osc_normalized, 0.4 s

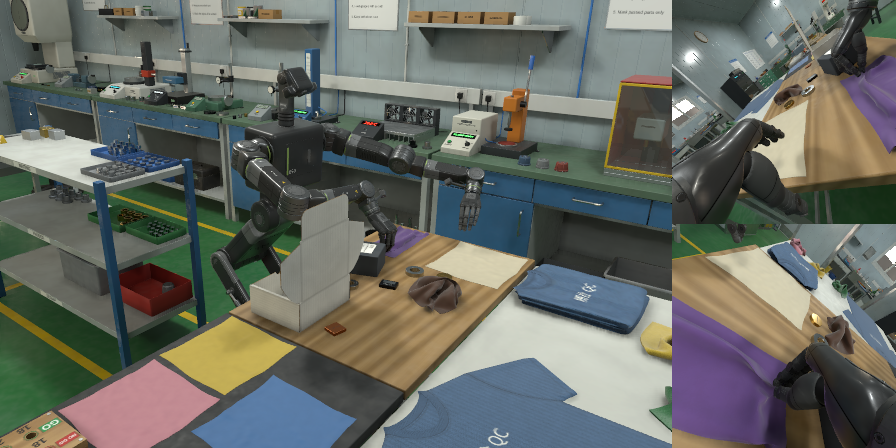R 493 27 837, -1 0 -100, 100 1 -1, 0, tips 15 40 125, 23 50 126, 4 49 126, -13 47 121, -28 49 109. L 649 305 879, 12 -33 -94, -37 86 -35, 96, tips 15 10 123, 21 -102 126, 4 -103 125, -13 -104 122, -28 -102 103. Base. Camera 1577 -1503 1659, -61 70 -36, 75 66 1

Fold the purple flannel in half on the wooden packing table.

[0.027, 0.002, -0.004, 0.000, 0.000, 0.000, 0.38, -0.010, -0.209, 0.029, 0.007, 0.189, 0.023, -0.003, 0.161, 0.011, 0.002, 0.117, 0.002, -0.001, 0.126, 0.000, 0.000, 0.000, 0.000, 0.000, 0.000, 0.000, -1.00, 0.000, 0.000, 0.000, 0.000, 0.000, 0.000, 0.000, 0.000, 0.000, 0.000, 0.000, 0.000, 0.000, 0.000, 0.000, 0.000, 0.000, 0.000]
